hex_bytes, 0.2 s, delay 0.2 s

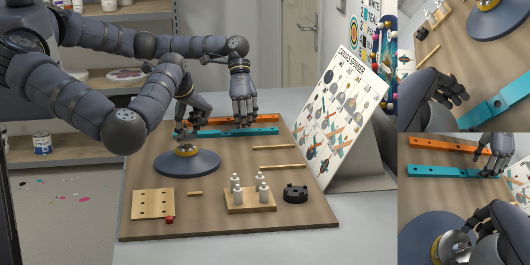R -56 618 1633, -15 99 -2, 65 11 76, 28, tips 15 17 125, 15 76 126, 6 45 62, -10 43 56, -22 42 51. L 90 662 1837, 4 100 0, -2 0 100, 40, tips 15 -19 124, 21 -74 126, 4 -74 125, -12 -75 122, -27 -77 109. Base. Camera 1569, -2 35 94, 100 4 0

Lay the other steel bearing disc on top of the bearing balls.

80080B82A800800800DC67F07548207F189681D80080080080080080080080080080080080080080080094F800800800800800800800800800800800800800800800800800800
